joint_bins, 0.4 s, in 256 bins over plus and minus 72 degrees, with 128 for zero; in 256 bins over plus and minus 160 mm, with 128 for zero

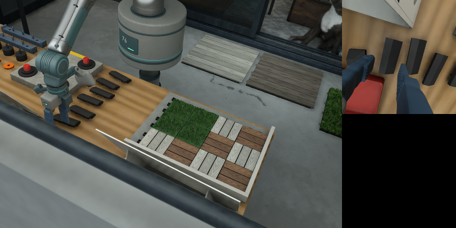R joints -23 66 59 0 55 -84, 692 287 58, -1 0 -100, -96 -29 0, 54. Torso joints 282. Base. Camera 1064 1111 919, -55 -48 -68, -71 70 8

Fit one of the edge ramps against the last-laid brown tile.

128 135 123 128 126 127 154 128 128 128 128
